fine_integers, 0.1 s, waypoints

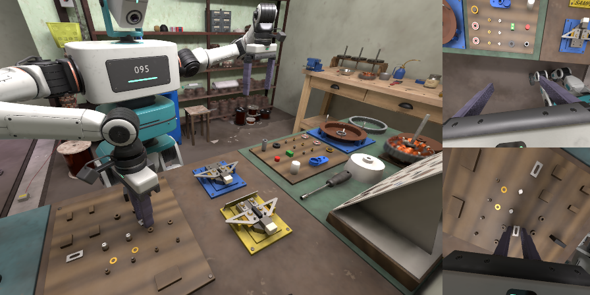R 443 -180 13, 0 0 -100, -100 -9 0, 26. L 315 401 219, 0 0 -100, 0 -100 0, 128. Base. Camera 832 -282 444, -62 59 -52, 68 74 2
44328,-18003,1263,23150,-21206,-5,2646,31548,40073,21877,31415,2,-1,12800,0,0,0

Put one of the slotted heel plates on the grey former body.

44320,-18002,1245,23091,-21273,0,45,31617,40063,21850,31415,3,-4,12800,-54,3,-4
